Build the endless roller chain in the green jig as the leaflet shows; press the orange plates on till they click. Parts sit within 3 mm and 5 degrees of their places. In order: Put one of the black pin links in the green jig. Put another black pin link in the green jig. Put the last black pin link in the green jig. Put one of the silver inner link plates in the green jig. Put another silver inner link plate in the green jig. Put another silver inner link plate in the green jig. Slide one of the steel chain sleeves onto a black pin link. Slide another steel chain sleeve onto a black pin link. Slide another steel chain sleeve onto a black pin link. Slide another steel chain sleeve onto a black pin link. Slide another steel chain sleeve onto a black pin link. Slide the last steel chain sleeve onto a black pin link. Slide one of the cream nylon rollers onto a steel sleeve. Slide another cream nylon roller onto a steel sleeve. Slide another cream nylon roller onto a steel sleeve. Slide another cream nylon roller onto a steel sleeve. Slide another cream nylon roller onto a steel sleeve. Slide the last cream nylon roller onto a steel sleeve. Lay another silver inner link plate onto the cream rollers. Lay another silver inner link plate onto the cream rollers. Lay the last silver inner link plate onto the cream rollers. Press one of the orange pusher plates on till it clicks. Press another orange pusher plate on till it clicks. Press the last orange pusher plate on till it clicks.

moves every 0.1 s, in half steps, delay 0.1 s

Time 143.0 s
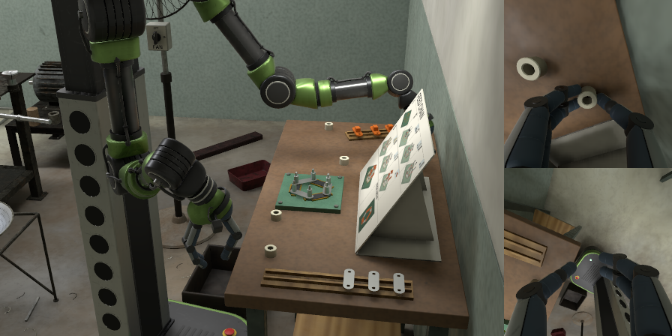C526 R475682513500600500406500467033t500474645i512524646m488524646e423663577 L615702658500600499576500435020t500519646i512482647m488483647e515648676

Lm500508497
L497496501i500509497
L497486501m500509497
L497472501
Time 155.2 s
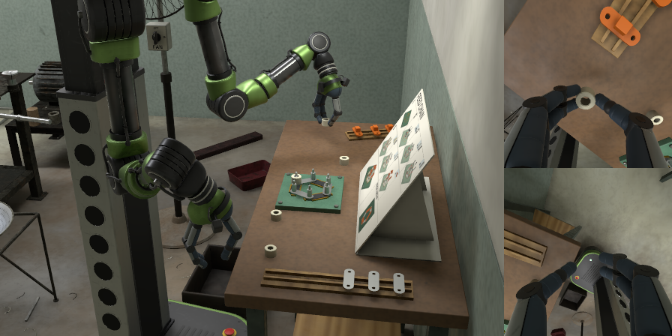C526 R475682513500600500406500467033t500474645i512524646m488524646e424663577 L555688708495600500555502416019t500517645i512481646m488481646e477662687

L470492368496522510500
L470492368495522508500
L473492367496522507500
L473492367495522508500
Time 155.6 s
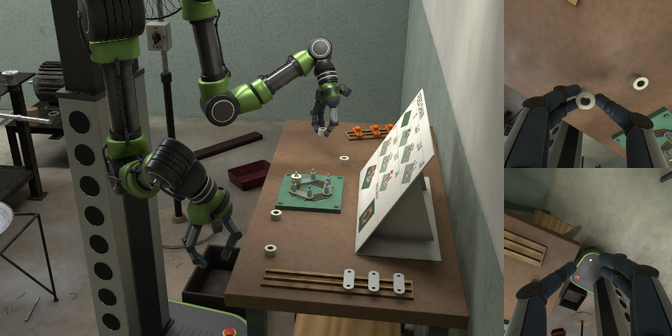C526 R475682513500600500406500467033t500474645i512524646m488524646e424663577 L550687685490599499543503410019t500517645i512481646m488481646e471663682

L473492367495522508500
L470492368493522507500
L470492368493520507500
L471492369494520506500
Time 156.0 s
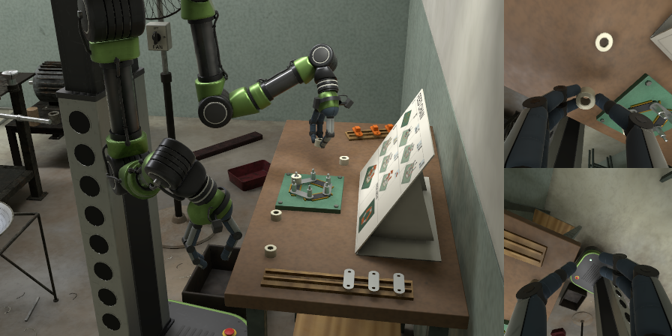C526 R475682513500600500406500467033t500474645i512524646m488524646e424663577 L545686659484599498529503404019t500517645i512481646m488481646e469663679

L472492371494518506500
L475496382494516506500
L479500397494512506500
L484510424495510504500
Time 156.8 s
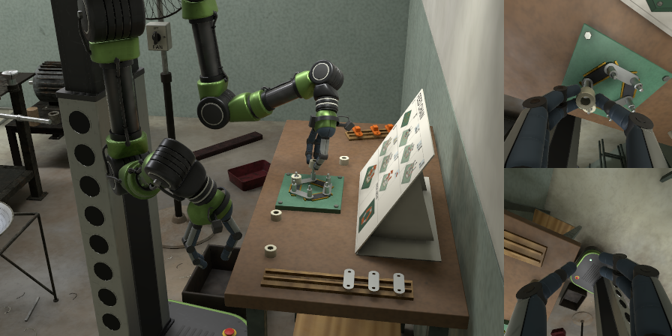C526 R475682513500600500406500467033t500474645i512524646m488524646e424663577 L539689631479598497516501401019t500517645i512481646m488481646e471663677

hold
hold
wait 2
L500502500
L500506500
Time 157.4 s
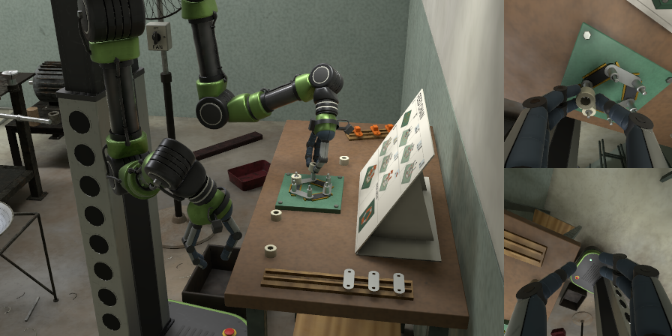C526 R475682513500600500406500467033t500474645i512524646m488524646e424663577 L539690631480598497516500401019t500517645i512481646m488481646e470663677

hold
L497504501
L496502500
L494504501498500499500
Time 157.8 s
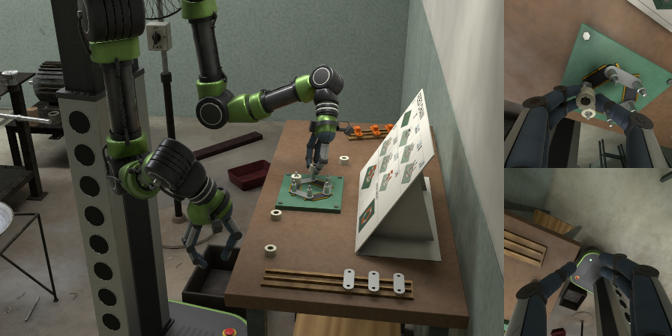C526 R475682513500600500406500467033t500474645i512524646m488524646e424663577 L539691631480598497516500401019t500517645i512481646m488481646e470663677

L494504501500500493500
L494506501502500485500
L493508500504500479500
L493508500502500478500
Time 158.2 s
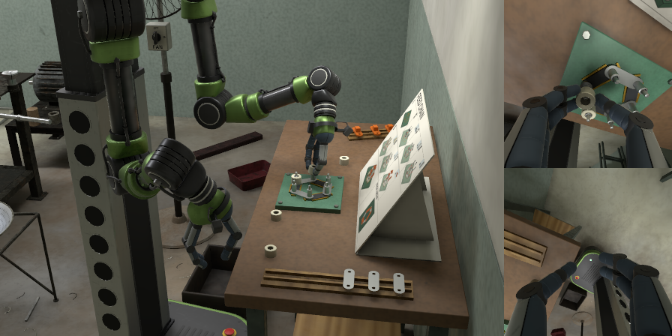C526 R475682513500600500406500467033t500474645i512524646m488524646e424663577 L538692631484599497516500401019t500517645i512481646m488481646e466663678

L494510501503500481500
L497510501502500482500
L497512501501500487500
L497512501502500489500
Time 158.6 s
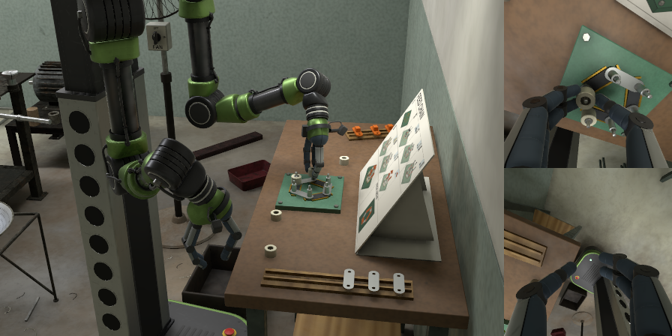C526 R475682513500600500406500467033t500474645i512524646m488524646e424663577 L538694631496600499516500401019t500517645i512481646m488481646e460663680

L497512501
L497510501500500496500
L497508501
hold
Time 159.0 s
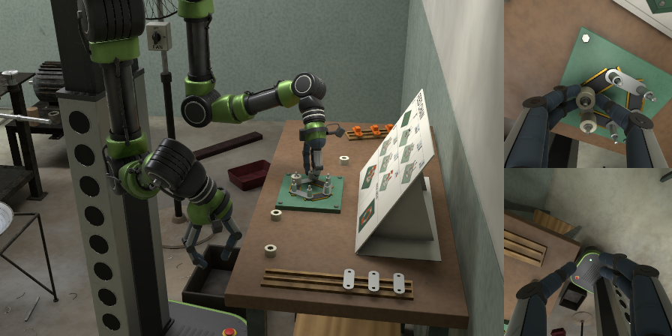C526 R475682513500600500406500467033t500474645i512524646m488524646e424663577 L538696631500600500516500401019t500517645i512481646m488481646e458663681

hold
hold
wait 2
L499500502t500492498i500510497m500509497
hold
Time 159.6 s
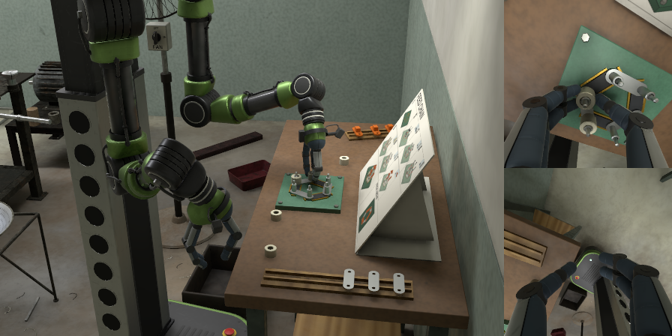C526 R475682513500600500406500467033t500474645i512524646m488524646e424663577 L538696631500600500516500401019t500517645i512481646m488482646e458663681

hold
Lt500495499i500504499m500504499
L499498502t500499499i500499500m500499500
Lt500501499i500498500m500498500
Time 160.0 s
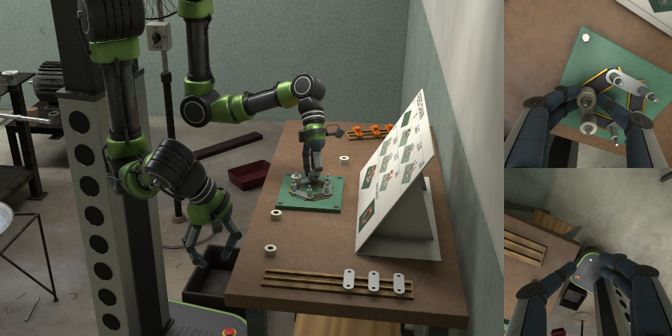C526 R475682513500600500406500467033t500474645i512524646m488524646e424663577 L538696631500600500516500401020t500519646i512481646m488482646e458663681

Lt500502499i500497500m500497500
Lt500503500i500496500m500496500
L499498502t500503500i500496500m500496500
L499488502t500504500i500498500m500498500
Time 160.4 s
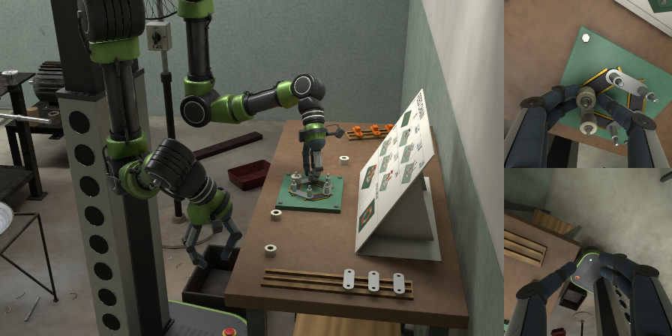C526 R475682513500600500406500467033t500474645i512524646m488524646e424663577 L538696631500600500516500401027t500522645i512477647m488477646e458663681

L499476502i500499500m500499500
L500456504
L505444510
L522444528
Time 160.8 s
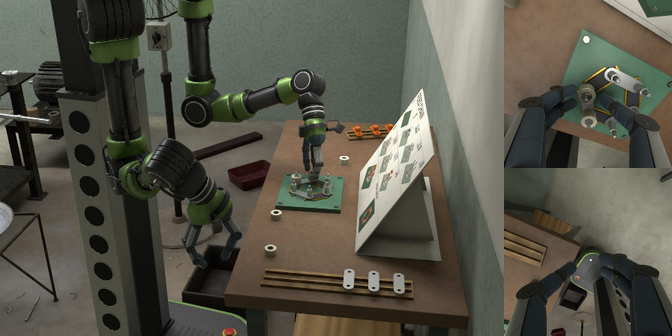C526 R475682513500600500406500467033t500474645i512524646m488524646e424663577 L538692631500600500516499401031t500524645i512476647m488477646e459663681

L542456550
L562474574
L575488587
L586498592
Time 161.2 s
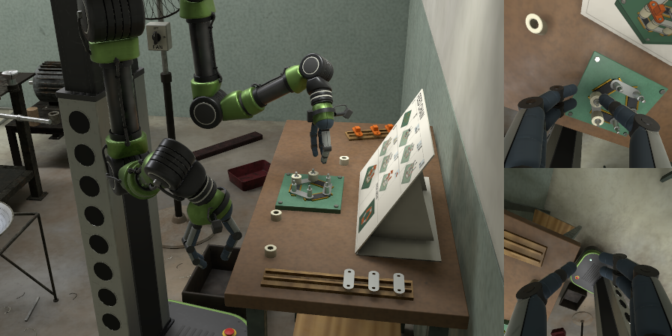C526 R475682513500600500406500467033t500474645i512524646m488524646e424663577 L546685640500600499516499401031t500525645i512476647m488477646e465663679

L596502588
L603506581
L609508575
L611510567
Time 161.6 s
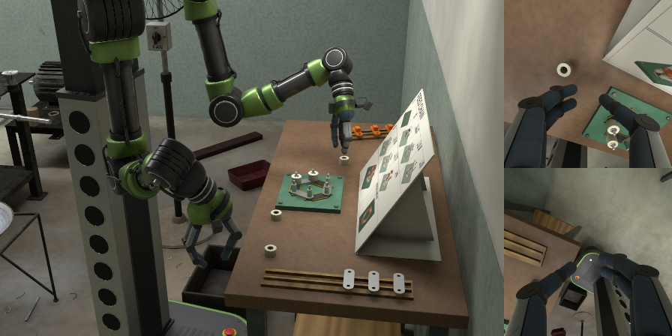C526 R475682513500600500406500467033t500474645i512524646m488524646e424663577 L565686656500600499516499401031t500525645i512476647m488477646e482662678

L613510564
L616510559
L618510557
L615510553
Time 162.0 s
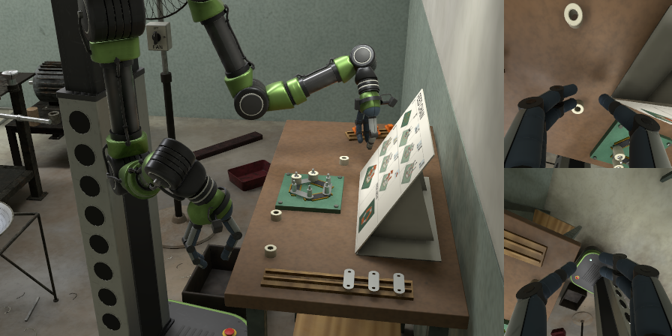C526 R475682513500600500406500467033t500474645i512524646m488524646e424663577 L585688667499600499516499401031t500525645i512476647m488477646e500656681

L608510549
L595510541
L576508533
L553504524
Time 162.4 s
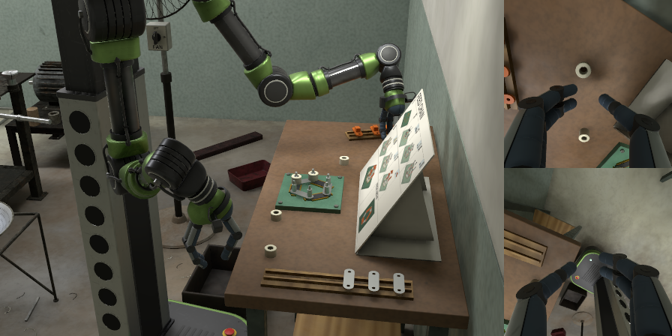C526 R475682513500600500406500467033t500474645i512524646m488524646e424663577 L603690674499600499516499401031t500525645i512476647m488477646e515648684

L533502516
L516500508
hold
hold
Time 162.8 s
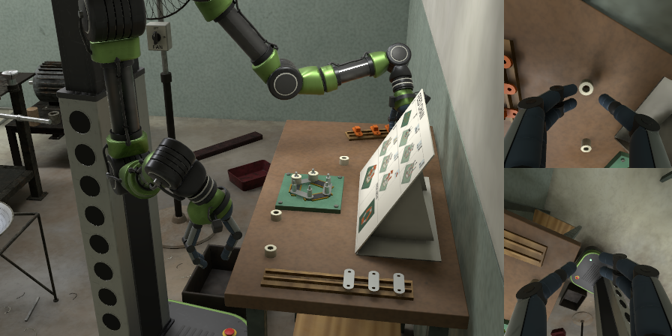C526 R475682513500600500406500467033t500474645i512524646m488524646e423663577 L607690676500600500516500401031t500525645i512476647m488477646e519645685

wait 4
L497496498
hold
hold
hold
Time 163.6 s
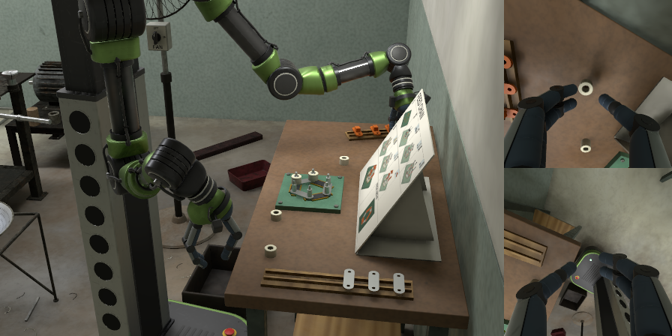C526 R475682513500600500406500467033t500474645i512524646m488524646e423663577 L607690676500600500516500401031t500525645i512476647m488477646e519645685

L497506501
L496516502
L494532501
L492542502502502501500
L493546500
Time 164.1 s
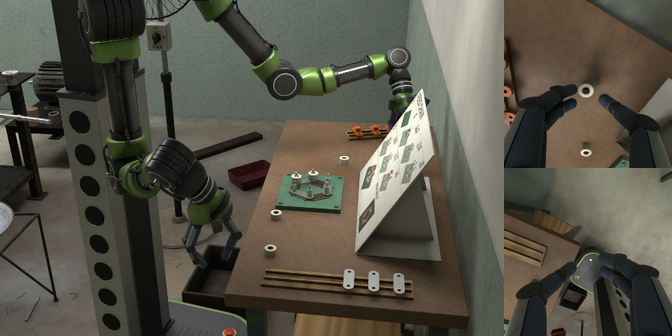C526 R475682513500600500406500467033t500474645i512524646m488524646e423663577 L607695676500600500516500401031t500525645i512476647m488477646e518645685

L494542501
L497530501
L497520501t500497500i500504500m500504500
Li500505500
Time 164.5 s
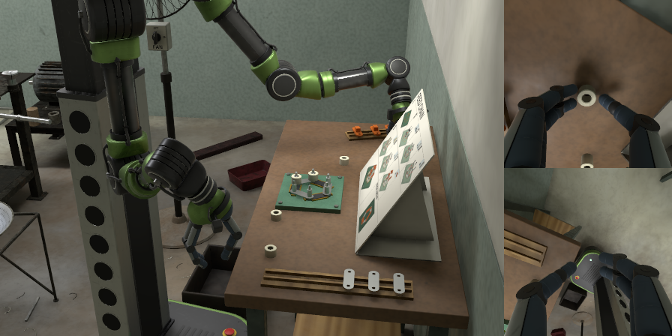C526 R475682513500600500406500467033t500474645i512524646m488524646e423663577 L606701676499600500515501401030t500524645i512477647m488477646e518646685

L498502499498498499500t500496500i500505500m500504500
Lt500496501i500505500m500504500
Li500505500m500504500
L499498502500498500500t500499500i500505500m500504500
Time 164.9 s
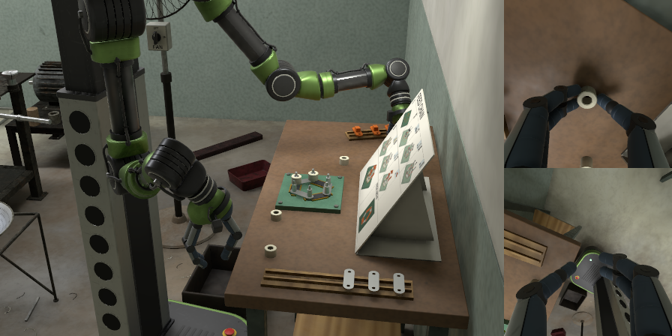C526 R475682513500600500406500467033t500474645i512524646m488524646e423663577 L606702676500600500516500401021t500520646i512482647m488482647e518646685

Lt500498499i500502499m500501500
Lt500493498i500504499m500503499
Lt500489496i500506497m500506498
Lt500488496i500508497m500507497
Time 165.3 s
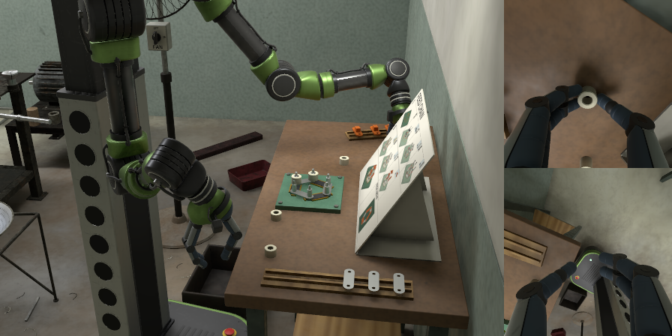C526 R475682513500600500406500467033t500474645i512524646m488524646e423663577 L606702676499600500517500401019t500519645i512483647m488483647e518646685

L498496499i500509497m500508497
L498486499
L496470500
L489446495500502500500
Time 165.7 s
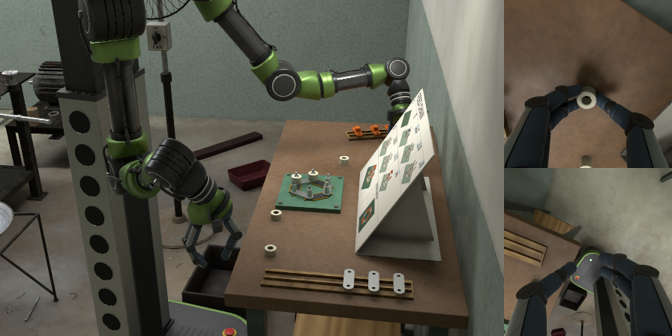C526 R475682513500600500406500467033t500474645i512524646m488524646e423663577 L606701676499600500517500401018t500518645i512483647m488483646e518646685

L478428491502504501500
L454426478502506504500
L431440466501508506500
L407460453500510507500
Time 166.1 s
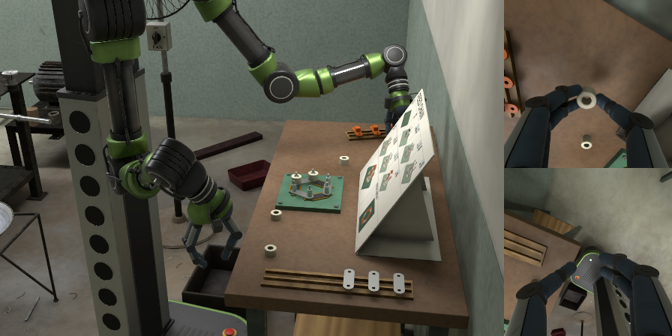C526 R475682513500600500406500467033t500474645i512524646m488524646e423663577 L600688673498600501514501401018t500518645i512483647m488483646e514648684

L389474444500512507500
L379484441500512507500
L374488437500512507500
L375488436501510510500
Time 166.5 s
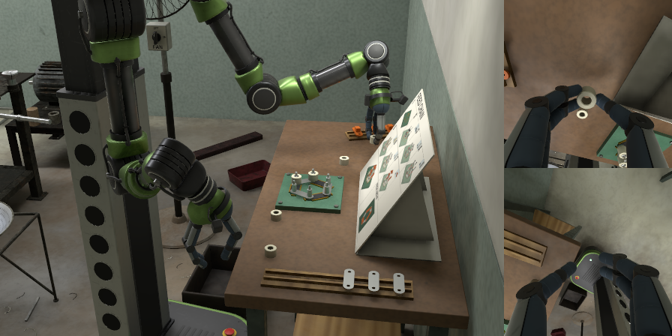C526 R475682513500600500406500467033t500474645i512524646m488524646e424663577 L581685664495600501507502400018t500518645i512483647m488483646e500656680

L374488433501508510500
L380490427501506510500
L384490422499506509500
L391492415498510511500
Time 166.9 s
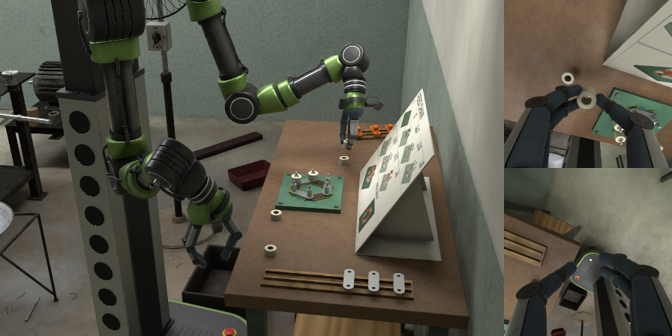C526 R475682513500600500406500467033t500474645i512524646m488524646e424663577 L560683651490599502502503400018t500518645i512483647m488483646e486661677

L398492407498514511500
L412494400498518511500
L425494394499518509500
L440496385497518508500
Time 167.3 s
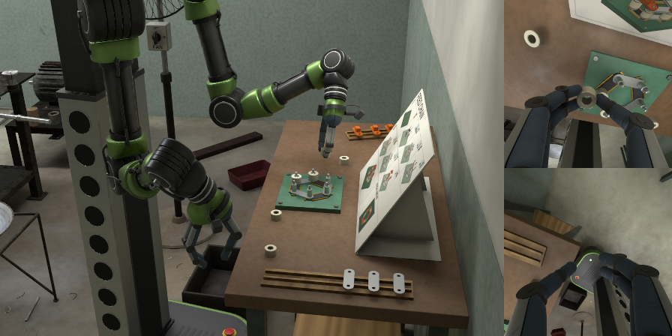C526 R475682513500600500406500467033t500474645i512524646m488524646e424663577 L544682635485599503493502400018t500518645i512483647m488483646e479662674

L451498379497516508500
L460502380497514508500
L466508389499510506500
L475524416497508505500
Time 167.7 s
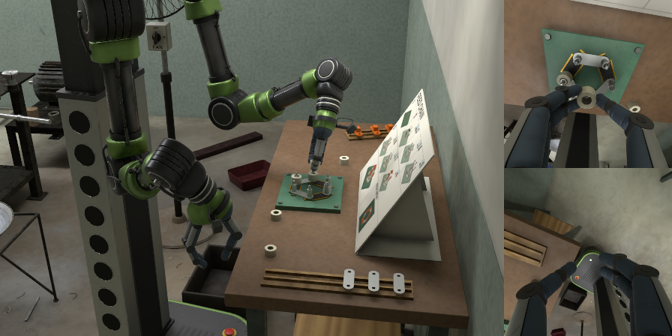C526 R475682513500600500406500467033t500474645i512524646m488524646e424663577 L536682614481598505484502401018t500518645i512483647m488483646e481661669

L483538444498506503500
L491542473
L496534491
L498520499
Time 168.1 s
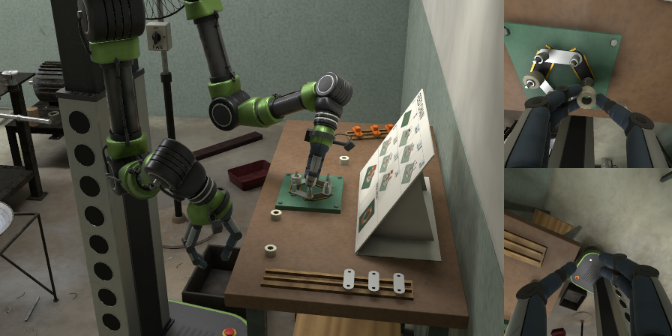C526 R475682513500600500406500467033t500474645i512524646m488524646e424663577 L534688607480598505481501402018t500518645i512483647m488483646e481661667

hold
hold
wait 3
L500498504t500491497i500510496m500508497
hold
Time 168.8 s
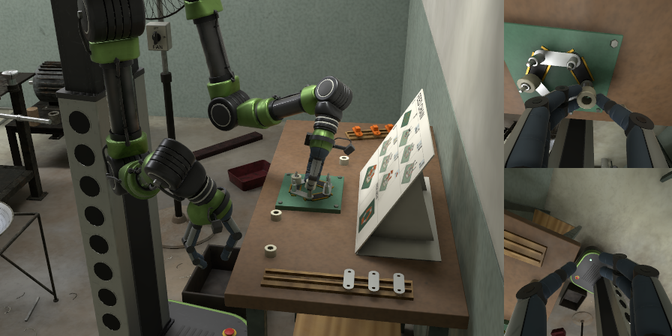C526 R475682513500600500406500467033t500474645i512524646m488524646e424663577 L534690607480598504481501402018t500518645i512483647m488483646e480661668

hold
hold
hold
L499502502
L499504502
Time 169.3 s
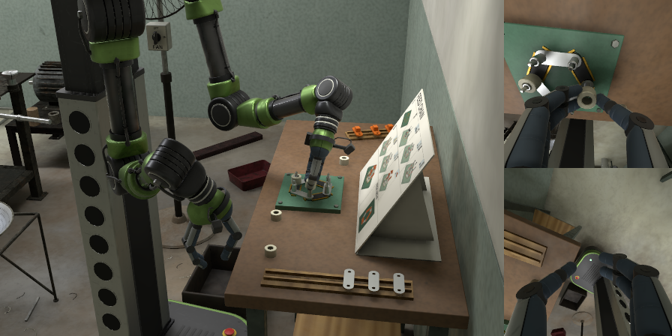C526 R475682513500600500406500467033t500474645i512524646m488524646e424663577 L534690607480598504481501402017t500518645i512484646m488483646e480661668

L498506503497500501500
hold
L495502504
L496502502501500498500
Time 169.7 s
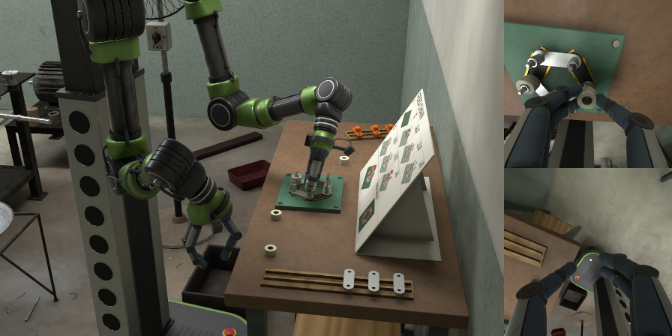C526 R475682513500600500406500467033t500474645i512524646m488524646e424663577 L534691607479598503482499402017t500518645i512484646m488483646e480661668

L494504501500500493500
L494506501498500485500
L493508503495500478500
L493510503495500478500
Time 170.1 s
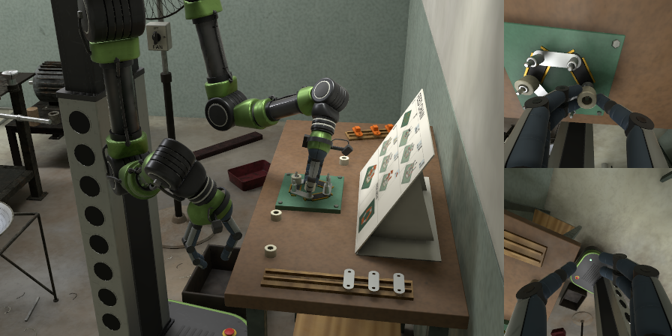C526 R475682513500600500406500467033t500474645i512524646m488524646e424663577 L533692607486599503482500402017t500518645i512484646m488483646e476662670

L493510503497500479500
L496510502496500483500
L496512502497500486500
L497512501
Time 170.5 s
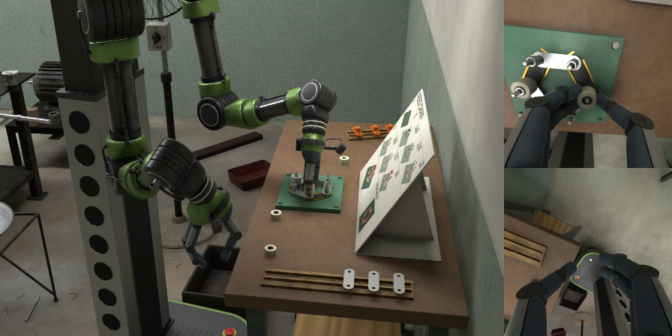C526 R475682513500600500406500467033t500474645i512524646m488524646e424663577 L533694607497600500481500402017t500518645i512484646m488483646e471663673

L496512502499500494500
L497512501
L499508502499500497500
hold
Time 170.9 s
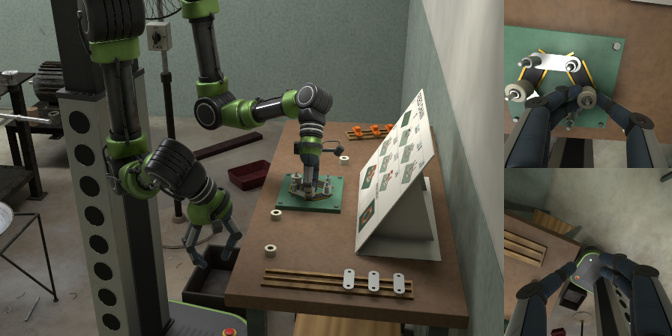C526 R475682513500600500406500467033t500474645i512524646m488524646e424663577 L533696607499600500481500402017t500518645i512484646m488483646e470663674

L499500502
hold
hold
L499498502t500495499i500505499m500504499
L499496502t500501500i500501500m500501500
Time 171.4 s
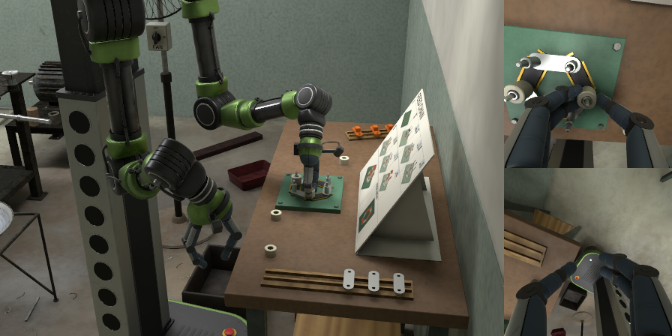C526 R475682513500600500406500467033t500474645i512524646m488524646e424663577 L533696607500600500482500402018t500518645i512483646m488483646e469663674

Lt500501500i500498500m500498500
Lt500502500i500497500m500497500
Lt500503500i500496500m500496500
Lt500504500i500496500m500496500
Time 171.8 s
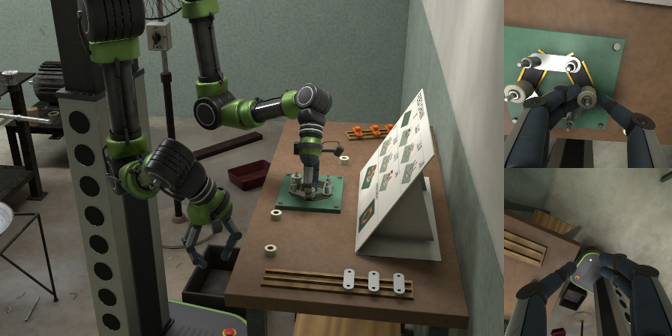C526 R475682513500600500406500467033t500474645i512524646m488524646e424663577 L533696607500600500482500402023t500521645i512481647m488481646e469663674

Li500496500
Lm500498500
Lt500501500m500498500
hold
hold
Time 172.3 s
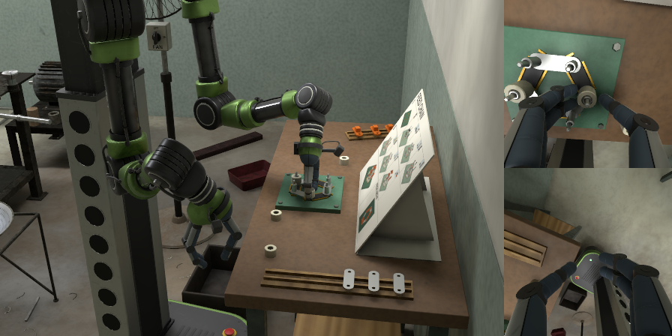C526 R475682513500600500406500467033t500474645i512524646m488524646e424663577 L533696607500600500482500402031t500524645i512477647m488476646e469663674

R499494502 L499496502
R499484502e500484500 L499484502e500484500
R499466502e500468500 L499466502e500468500
R499448502e501452498 L497448501e501452498
R499436502e503448495 L497436501e504448498
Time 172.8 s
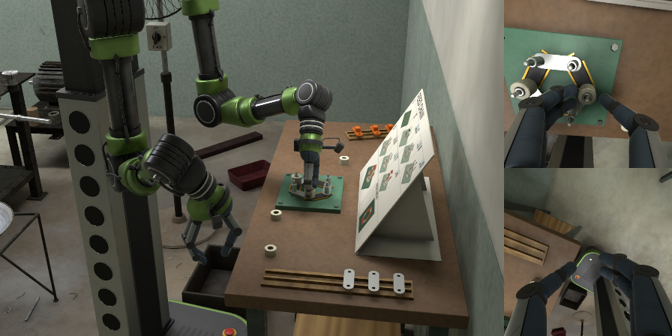C526 R475677513500600500406500467033t500474645i512524646m488524646e424659577 L533691607500600500482500402031t500525645i512477647m488476646e470659674

R499438502e503448495 L497438501e504448498
R499442502e502448497 L499440502e504448498
R499448502e500448500 L499448502e500448500
R497446501e500448500 L499446502e500448500
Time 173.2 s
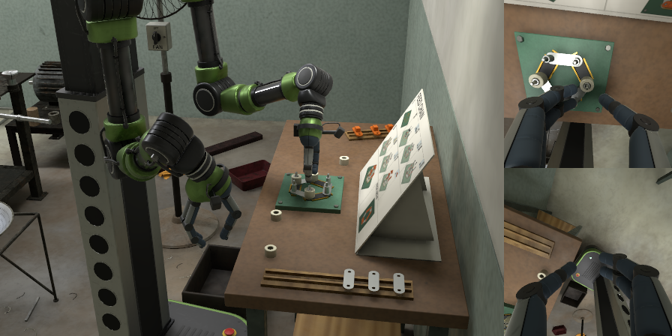C526 R475667513500600500406500467033t500474645i512524646m488524646e424650576 L533681607500600500482500402031t500525645i512477647m488476646e470650674

R496448502e500448500 L498448503e500448500
R496448502e500448500 L498450503e500448500
R498458503e497448505 L499458502e499448502
R499472502e497460505 L499472502e499460502
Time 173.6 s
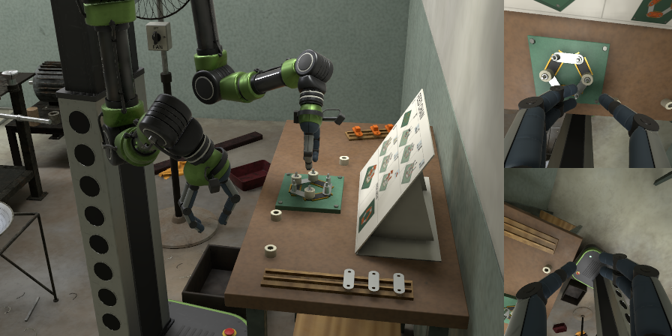C526 R475659513500600500406500467033t500474645i512524646m488524646e424641576 L533672607500600500482500402031t500525645i512477647m488476646e470641674

hold
hold
hold
hold
L504502512
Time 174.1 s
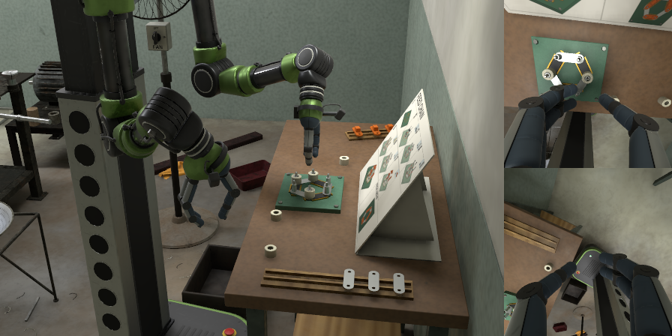C526 R475657513500600500406500467033t500474645i512524646m488524646e424639577 L533671607500600500482500402031t500525645i512477647m488476646e469638674

L510506525
L525516551
L539522574
L550530597
